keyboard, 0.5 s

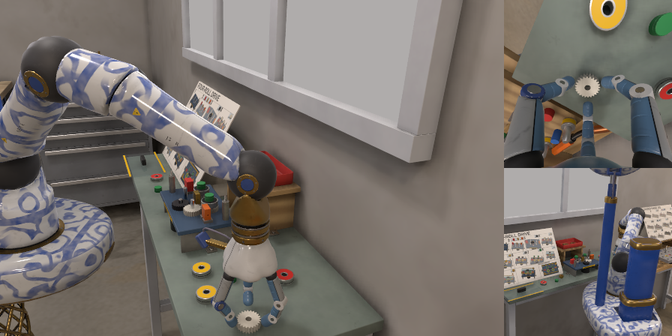R 5 474 532, 0 100 0, 84 0 54, 47, tips 0 -31 147, 27 16 146, -28 16 147. Base. Camera 502, 1 37 93, 100 -2 0

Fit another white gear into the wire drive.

> f9 s1 x14 thumb 0 8 0 index -6 -3 0 middle 6 -3 0
